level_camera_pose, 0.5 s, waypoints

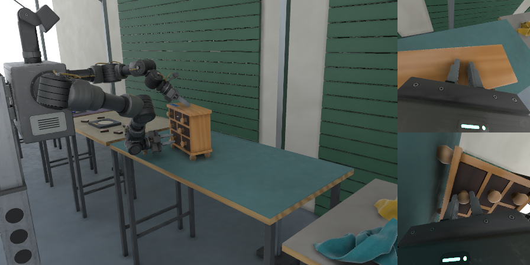R -159 499 1647, 88 0 48, -25 -85 46, 25. L -67 316 1637, 77 63 11, 14 0 -99, 20. Base. Camera 574, -1 27 96, 100 3 0
R460625662588500548475415546025 L483579659577563511514500401020 B500500500

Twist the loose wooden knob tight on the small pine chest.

R461625662588500548470422555035 L483581660576564511514500401020
